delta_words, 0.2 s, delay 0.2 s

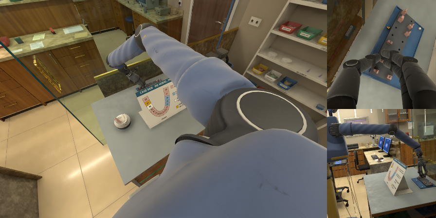R -202 800 909, 45 86 23, 79 -26 -56, 3, tips 0 -14 177, 15 8 177, -15 15 179. Base. Head -45 52. Camera 1727, 0 79 61, 100 0 0

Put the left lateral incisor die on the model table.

R up 8 close 3t500504498i500500500m500493498 B500500500
